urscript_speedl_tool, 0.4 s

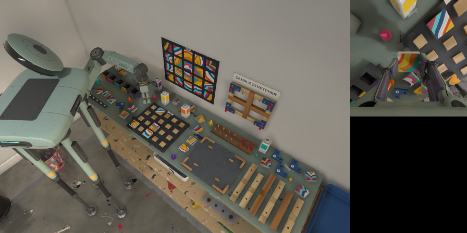R -247 1078 1067, 0 100 0, 14 0 -99, 49. Base. Camera 1162, -3 77 64, 100 4 0

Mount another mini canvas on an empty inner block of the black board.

speedl(in_tool([0.039, 0.138, 0.000, 0.02, 0.01, -0.72]), a=5)
rq_move(167)
set_base([0.000, 0.000, 0.000])
